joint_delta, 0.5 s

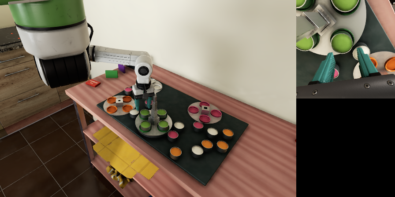R joints -72 74 105 114 -67 -84 -109, 687 80 87, 2 4 -100, -89 46 0, 50. Torso joints 522. Base. Camera 165 -450 684, 58 55 -59, 70 -71 2

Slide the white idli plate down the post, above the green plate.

R535551485374555516550500 T499 B500500500
